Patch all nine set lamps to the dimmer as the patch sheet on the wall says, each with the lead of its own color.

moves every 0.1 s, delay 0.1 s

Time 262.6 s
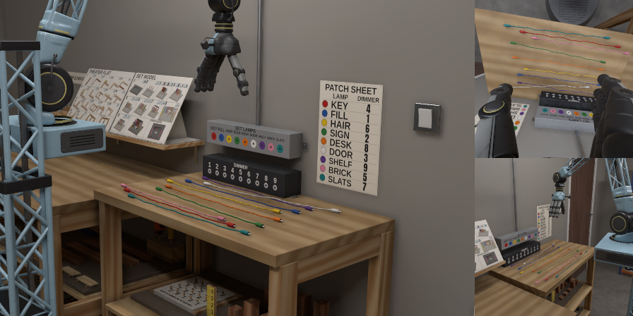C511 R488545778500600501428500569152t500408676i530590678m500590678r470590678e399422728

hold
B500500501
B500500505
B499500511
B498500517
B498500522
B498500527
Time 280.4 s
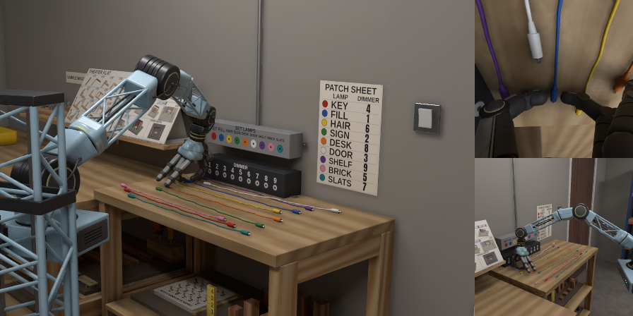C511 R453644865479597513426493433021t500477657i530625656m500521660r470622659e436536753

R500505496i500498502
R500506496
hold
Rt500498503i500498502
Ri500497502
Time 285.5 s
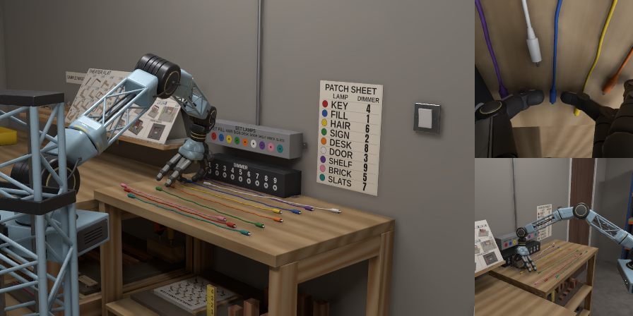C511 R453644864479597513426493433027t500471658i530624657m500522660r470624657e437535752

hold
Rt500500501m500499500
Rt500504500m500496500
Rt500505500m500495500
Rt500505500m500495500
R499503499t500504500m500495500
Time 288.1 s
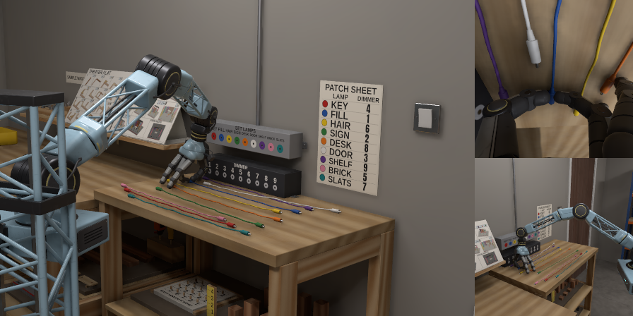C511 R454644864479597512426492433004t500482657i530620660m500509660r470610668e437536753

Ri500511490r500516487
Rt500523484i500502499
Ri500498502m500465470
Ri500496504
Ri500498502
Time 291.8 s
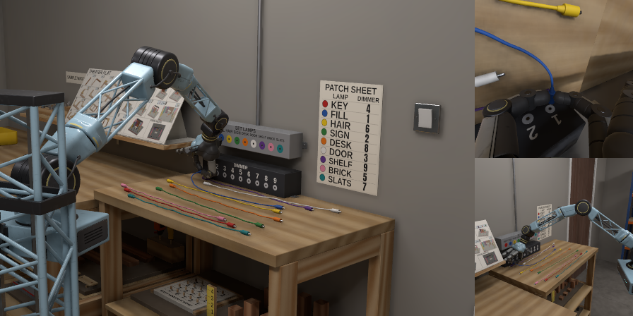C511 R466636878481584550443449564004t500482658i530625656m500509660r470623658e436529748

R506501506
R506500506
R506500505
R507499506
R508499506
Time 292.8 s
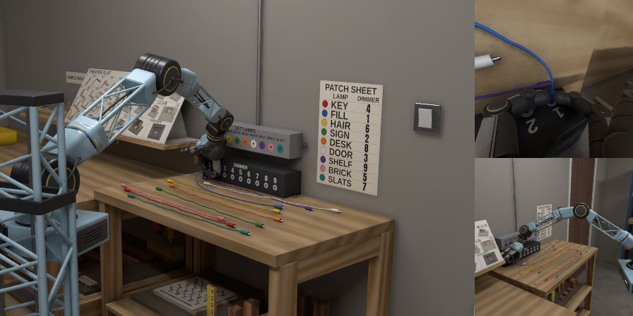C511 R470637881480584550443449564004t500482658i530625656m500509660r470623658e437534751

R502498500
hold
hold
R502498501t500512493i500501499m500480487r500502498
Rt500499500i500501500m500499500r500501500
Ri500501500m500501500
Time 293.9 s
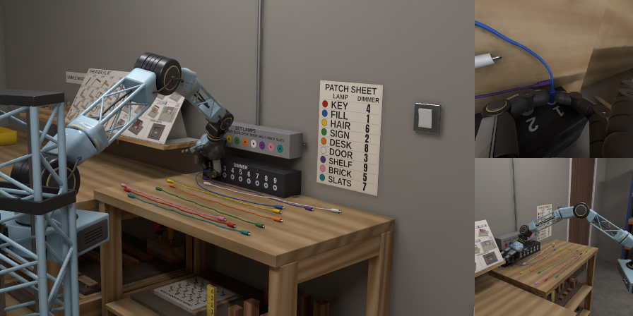C511 R470637881481584550443449564008t500480658i530621660m500511661r470622660e437533751

Rt500493500r500503497
R500499500t500498500m500507500
Rt500502500m500502500
R501499500t500503500r500501499
R501494495
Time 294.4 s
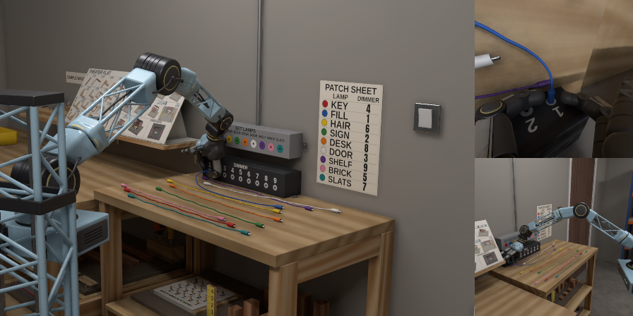C511 R470637881481584550443449564024t500474657i530622659m500522660r470624657e437533751

R500485487500499500500
R493480477499492498500
R483483469496480495500e494479487
R474488465494471492500
R469491464495467491500
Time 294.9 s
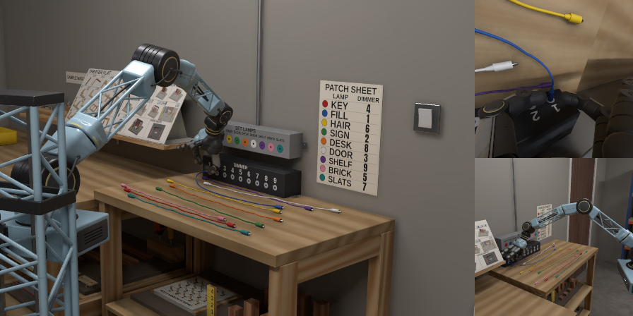C511 R465629870476587544428454553023t500476657i530622659m500522660r470624657e435523744

R469493463496466490500
R469493463496466490500i500503497
R467493463497465490500
R467493463499465490500
R468493463501465490500
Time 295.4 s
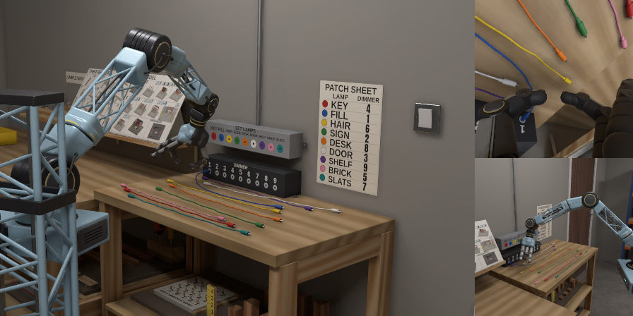C511 R447626850473594522404473499023t500476658i530622659m500522660r470624657e429511735

R467492463502465490500i500504496
R469498464503467491500
R472507467504469492500
R480517476503477495500
R489523487502488498500
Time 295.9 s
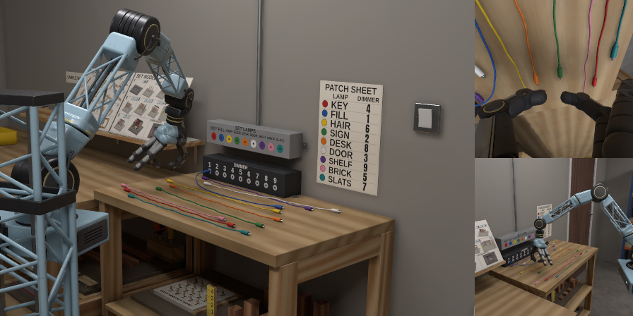C511 R431626832480597514418492443023t500476658i530622659m500522660r470625657e424501725

R496520496
R500510499499499500500e499503505
hold
hold
hold
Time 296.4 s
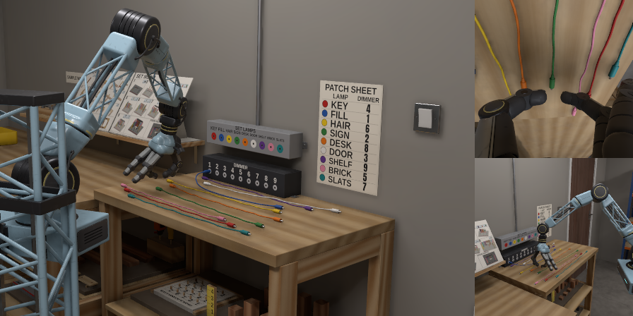C511 R429632830480597513422493437023t500476658i530622659m500522660r470625657e425502726

R499510501
R498521502501501500500
R499523502
R499517500
R497512497500498500500
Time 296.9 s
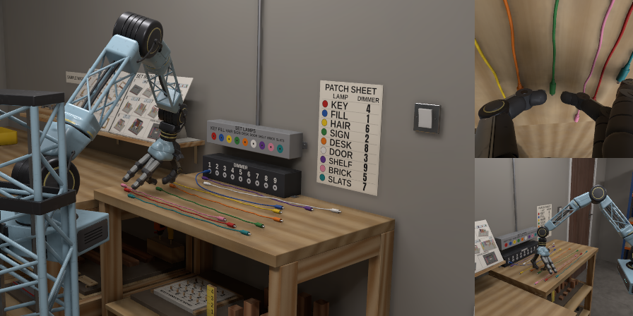C511 R429640830480597514422493438023t500476658i530622659m500522660r470625657e427505729

R495508494500495500500
R492503491500492500500
R490500490500490500500i500502498
R491500491500491500500i500502498
R494502492500493500500i500503497
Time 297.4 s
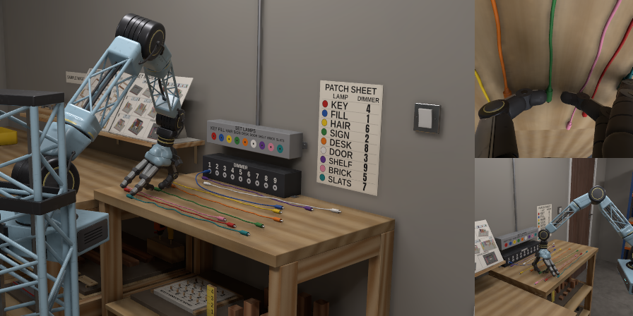C511 R425643827478597511430493429023t500476658i530622659m500522660r470625657e428505728

R497505497500495500500
R500506501i500506494
R502505502i500506494
R501503501t500500501i500506494
hold
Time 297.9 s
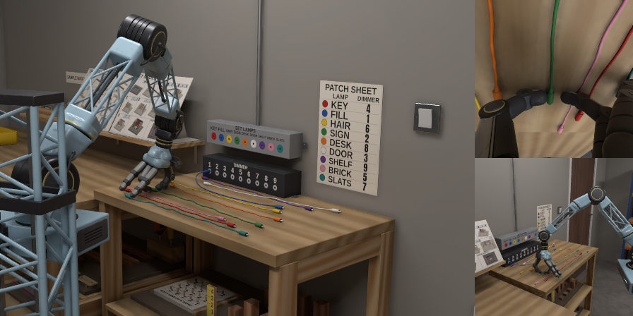C511 R424644826478597510435492425022t500477656i530624657m500522660r470625657e429506729

Ri500503496
Rt500498502
Rt500497503
Ri500504495
hold
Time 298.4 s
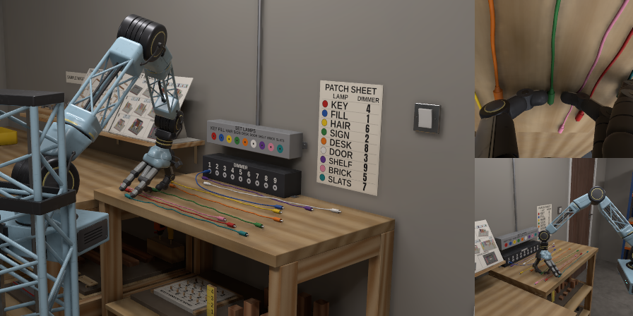C511 R424644826478597510435493425021t500477657i530624657m500522660r470625657e429506729

Rt500500502i500501498m500498500
Rt500503501i500501499m500495500
Rt500504501i500501499
Rm500495500
Rt500503501m500495500
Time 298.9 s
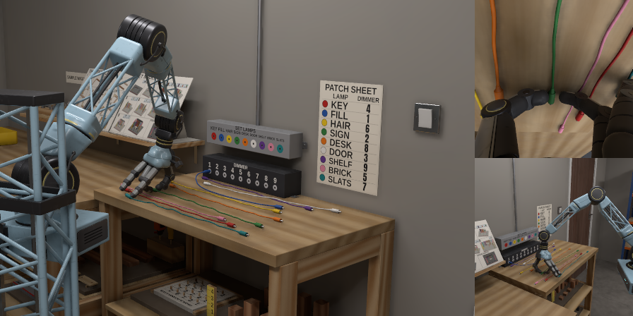C511 R424644826478597510435493425015t500480657i530623658m500518660r470625657e429506729

Rt500503501m500495500
Rm500495500
Rt500499500m500499500
Rt500507495i500499501m500486491r500496503
Rt500516489i500496504m500473480r500493506
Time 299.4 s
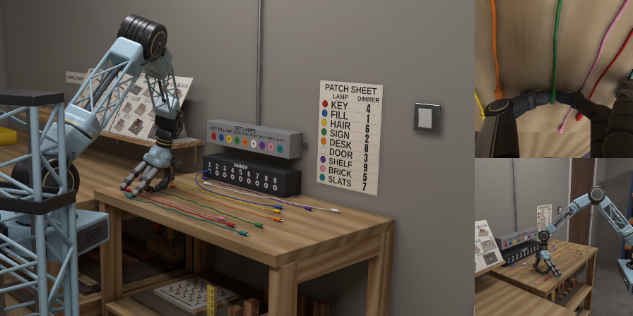C511 R424644826478597510435493425007t500482658i530623658m500513661r470625657e429506729

Rt500523485i500492507m500466472r500492506
Ri500490508m500466473r500492506
R499502500501501500500r500492506
Rt500523485i500491507m500465472r500492505
Rr500492505
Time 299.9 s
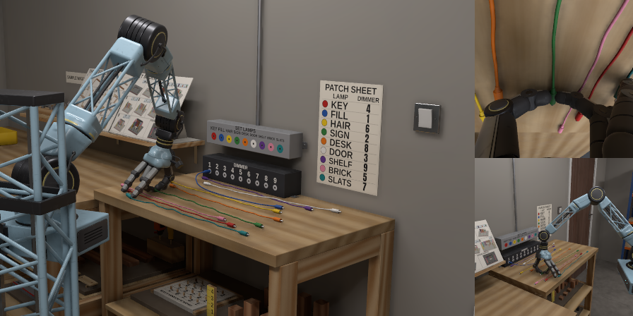C511 R424644826477597509435492425005t500484657i530618663m500512660r470613666e430507729

Ri500492506r500492505
Rt500523484m500464471r500492504
Rr500492504
Ri500492506r500493504
hold
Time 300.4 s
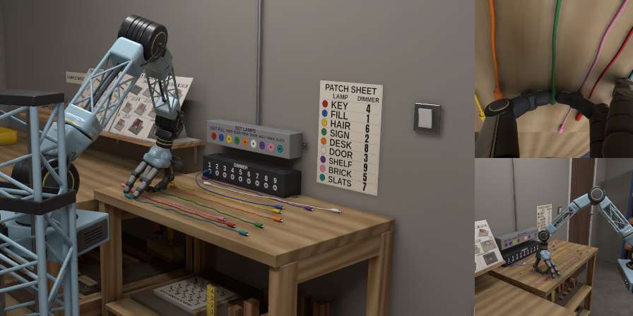C511 R424644826477597509435492425004t500484657i530615665m500512660r470600673e430507729

Rr500495503
hold
hold
hold
hold
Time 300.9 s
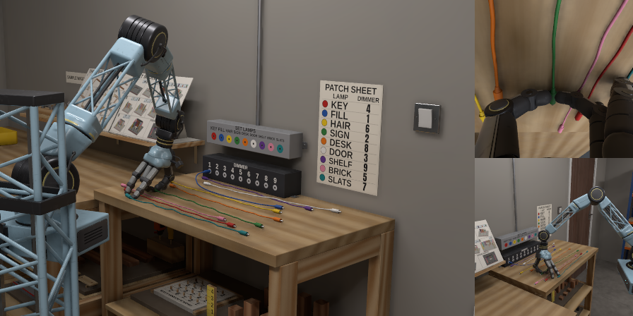C511 R424644826477597509435491425004t500484657i530613667m500512660r470595676e430507729

R500503500i500508493r500511494
Ri500514487r500522487
Ri500515487r500522486
Ri500514487r500519486
Ri500505496r500513490
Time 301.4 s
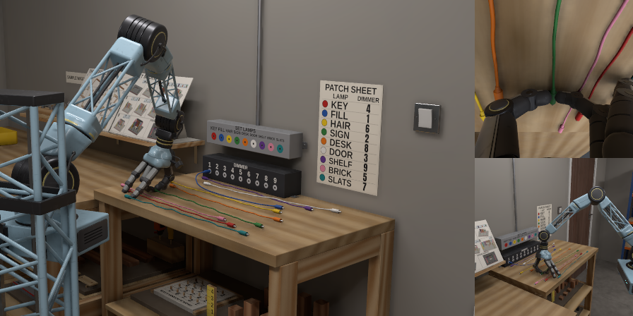C511 R424644826478597510434492425004t500484657i530621660m500512660r470613666e429507729

Ri500498502
hold
Ri500497503
hold
hold
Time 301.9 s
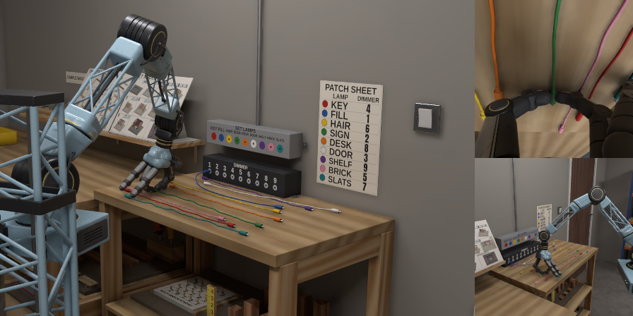C511 R424644826478597510434493425004t500484657i530624657m500512660r470626656e429506729

hold
hold
hold
R500493500
R500481500500501500500
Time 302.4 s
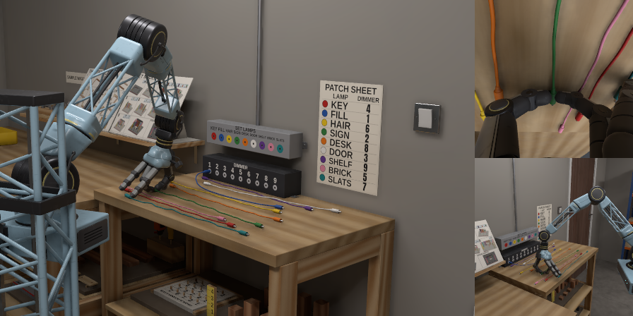C511 R424644826478597510434493425004t500484657i530623658m500512660r470626656e429506728

R503467502499504501500
R508461506498509502500
R517471515496520503500
R524484522494530506500
R528493525493534508500e503512516
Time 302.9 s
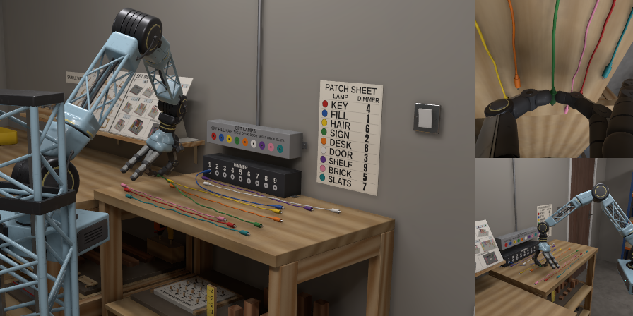C511 R429629830477597511420487442004t500484658i530623659m500511660r470626656e427503727

R530495525494534508500
R527495525496534508500
R529496525498535509500
R529496524499534509500
R529496523500534509500
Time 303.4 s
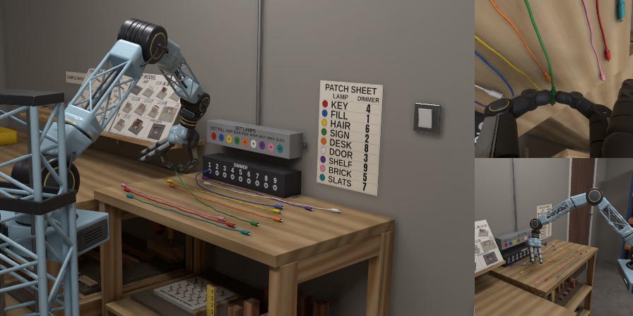C511 R445626844470593521405469504004t500484658i530623659m500511660r470626656e431510733

R528496524502534509500
R529498524503534509500
R528506523504531508500
R527516522505528506500
R523522519505521504500
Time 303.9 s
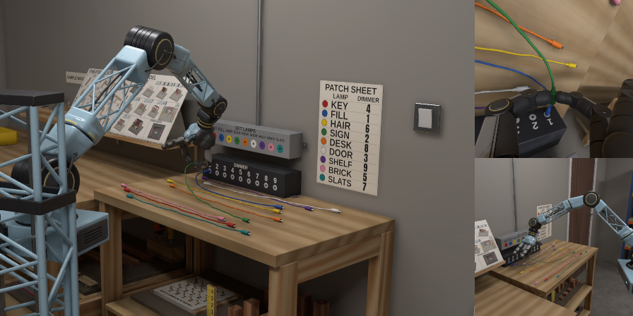C511 R461626857474587541430453554004t500484658i530623659m500511660r470626656e435515736

R518523515504514502500
R514517512503507501500
R511507509
R507501505501501499500
R503500503
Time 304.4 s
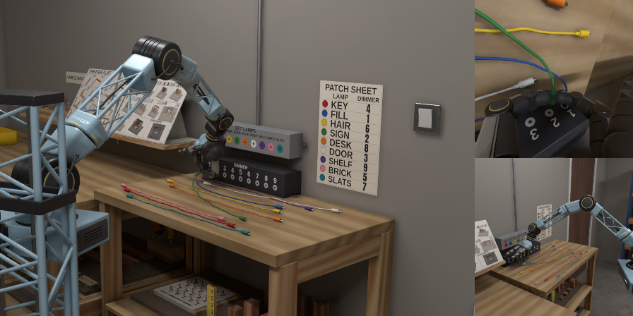C511 R470634864479584550443448564004t500484658i530623659m500511660r470626656e439521739

hold
hold
hold
hold
R504504504499499500500
R509508508499499501500
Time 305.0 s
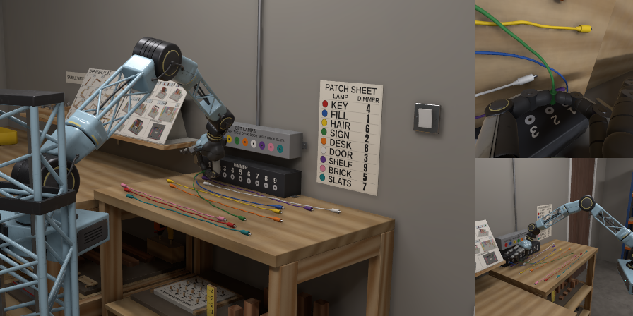C511 R470634865479584550443448564004t500484658i530623659m500511660r470626656e439523740

R510509510e503516512
R508505508e502512510
R506502507500500500500
R507500506
R506500505
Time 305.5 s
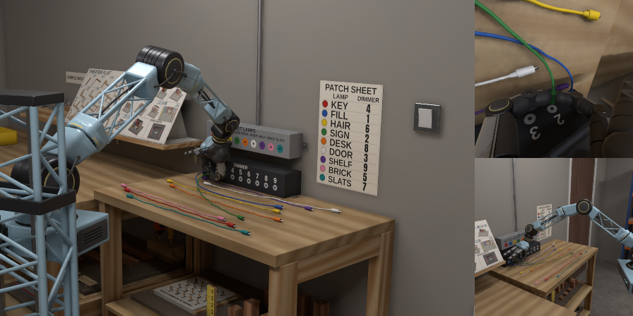C511 R475637869478585549443448564004t500484658i530623659m500511660r470626656e441529745

R505500505
R505500505
R506499506500500500500
R508499506
R509500507
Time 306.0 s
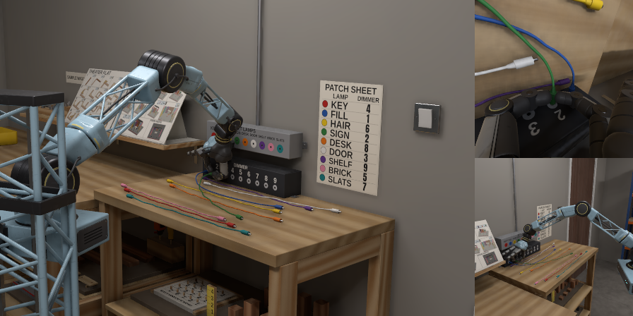C511 R477637871477585548443448564004t500484658i530623659m500511660r470626656e441532746

R509499505
hold
R505499502
R504498501
R503498500
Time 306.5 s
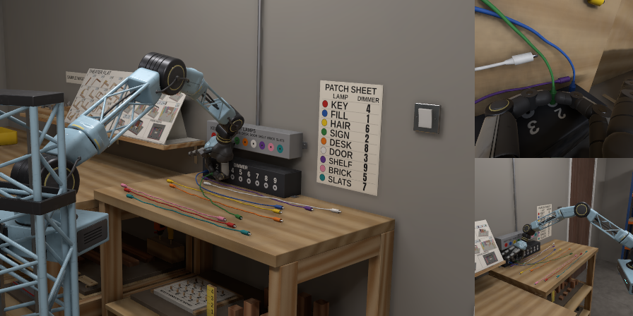C511 R478638872477585548443448564004t500484658i530623659m500511660r470626656e442533747

hold
R503499500
hold
hold
R502499500499499501500
R502499500498499502500
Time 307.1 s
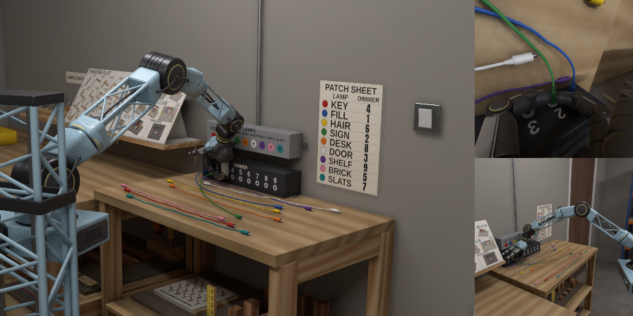C511 R478637872477585548443448564004t500484658i530623659m500511660r470626656e442533747

R501499499498498502500
R500499500498498501500
R500499500499499501500
hold
R501500501
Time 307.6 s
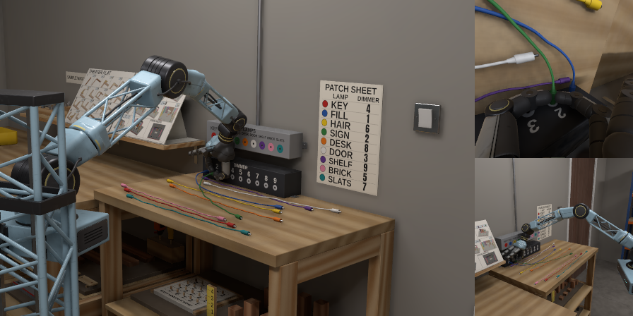C511 R478637872473585545443449564004t500484658i530623659m500511660r470626656e443536748

R502500502
R504500504
R505499505
hold
R505499504
R505499503
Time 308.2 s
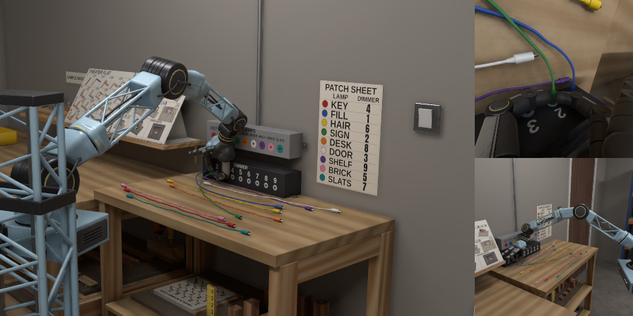C511 R478637872473585545443449564004t500484658i530623659m500511660r470626656e443536749

R504499502
R503499501
R502499501
hold
hold
Re496501504
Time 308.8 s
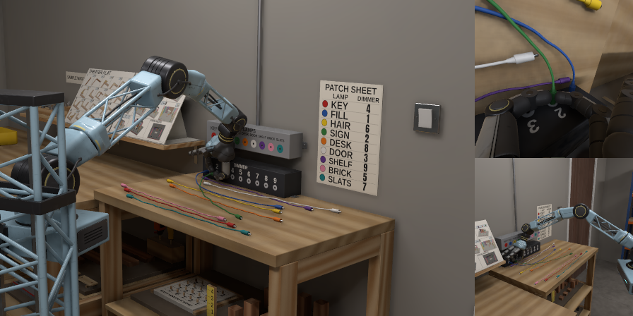C511 R478637872473585545443448564004t500484658i530623659m500511660r470626656e443536748

R502500501e490500508
Re487499510
Re486499511
Re485500511
Re485501511
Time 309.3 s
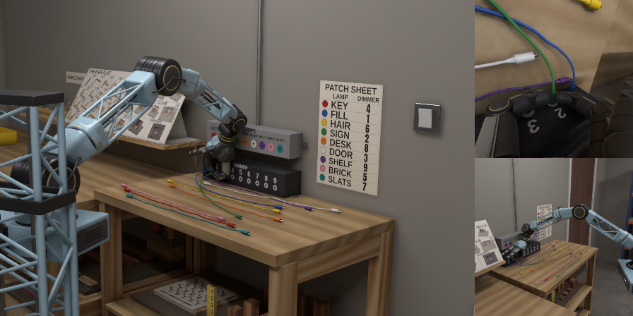C511 R478637872473585545443448564004t500484658i530623659m500511660r470626656e436535753

Re484501512
R501500501e484501512
Re484503512
Re485505512
Re485504512
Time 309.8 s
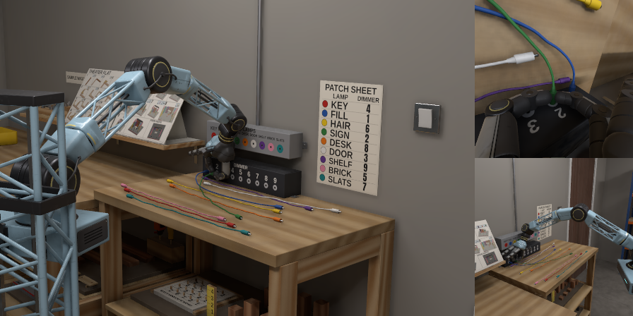C511 R478637872473585545443448564004t500484658i530623659m500511660r470626656e429536758

R501501501e482505514
Re483507514
Re484508513
Re484507512
Re485508512
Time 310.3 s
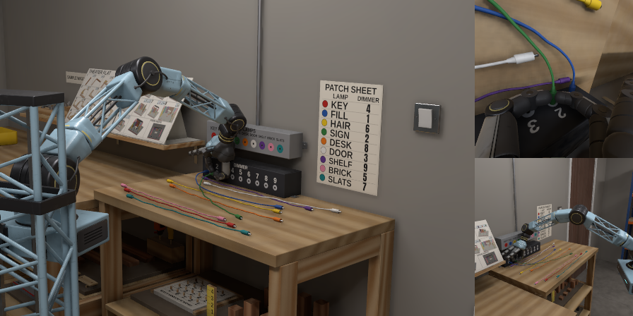C511 R478637872474585545443448564004t500484658i530623659m500511660r470626656e420538765

R500501501e485509512
Re485511512
Re484512513
Re486513513
R500502501499500500500t500517489m500473481e488512511
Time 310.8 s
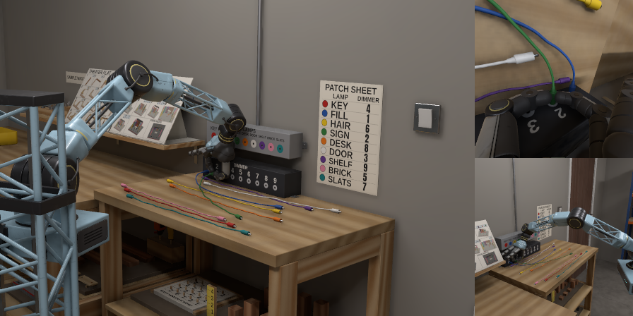C511 R478637872474585545443448564004t500484658i530623659m500511660r470626656e412543770

R499501501t500505497m500491495e491509508
Rt500499500m500499500e499502502
R500501501m500501500
R499502501t500499500
Rt500499500m500501500
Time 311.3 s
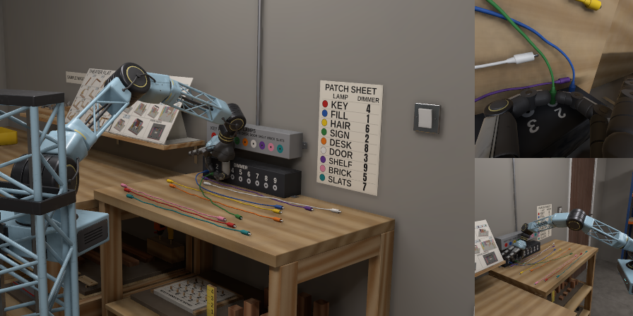C511 R478637872474585545443449564006t500483658i530623659m500512661r470626656e411544772

Rt500496500m500503500
Rt500493500i500501499m500509500
Rt500490500m500511499r500499501
R502499500t500493500i500502498m500507499
Rt500498500m500502500
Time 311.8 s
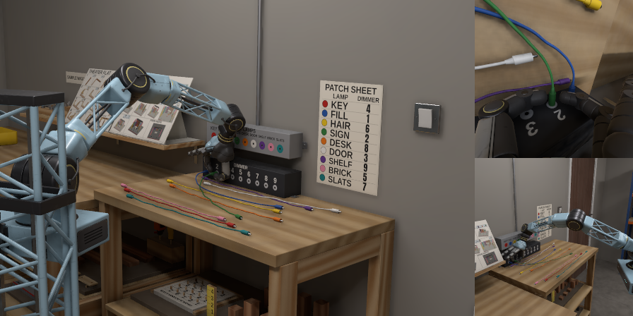C511 R478637873474585545443449564025t500474657i530624658m500522660r470625656e410545772

R501500499t500502500
R500498497
R501488489
R505480477500499499500
R516481463498497498500
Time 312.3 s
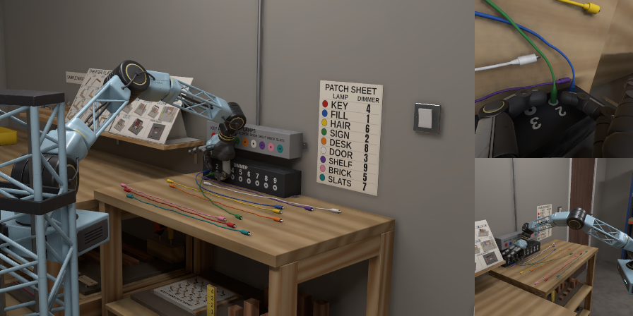C511 R479633867474585545442449564023t500476657i530625657m500522660r470625657e410539769

R527489454496495497500e508486489
R534494449494494497500e512491490
R535495448494494497500e514492490
R535495447494494496500e514493490
R536497447494494496500e514494490
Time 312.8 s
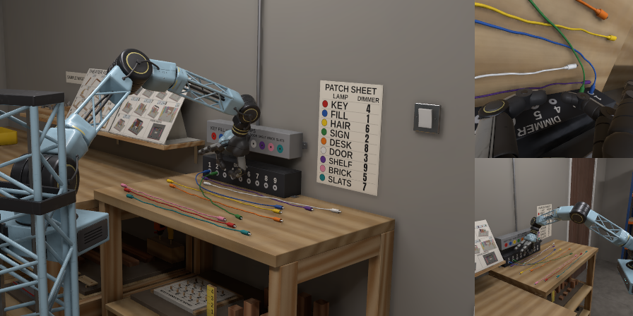C511 R493629843475590537434457562023t500476657i530625657m500522660r470625657e414533764

R537497449494494496500e516496490
R539496450495494496500e519499491
R542496452495494495500e521502491
R544496454494494495500e523505491
R545496455495494495500e525506491
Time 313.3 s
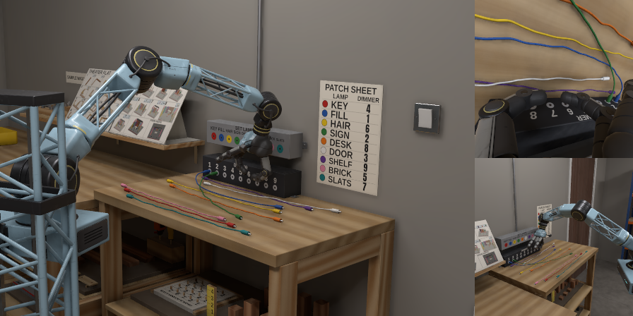C511 R516627813480595524423470557023t500476657i530625657m500522660r470625657e425532757

R545496456495494495500e526507491
R546496457495494495500e527509490
R548497460495495495500e529512489
R550497463496495495500e531515488
R551496464496495495500e533518487
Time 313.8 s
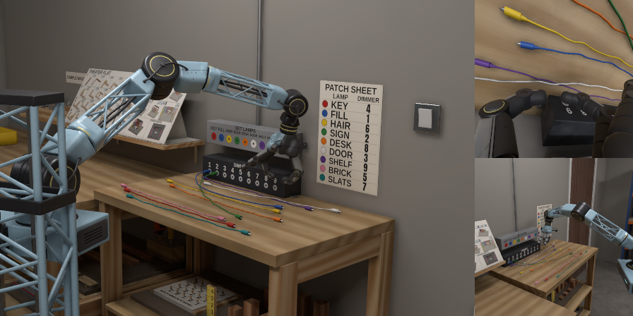C511 R539625792486598515416480551023t500476657i530625657m500522660r470625657e437535752

R552496465496495495500e533519484
R553497466497494494500e535520482
R553497467497494494500e536522479
R551499468497495494500e537524478
R545506470498496495500
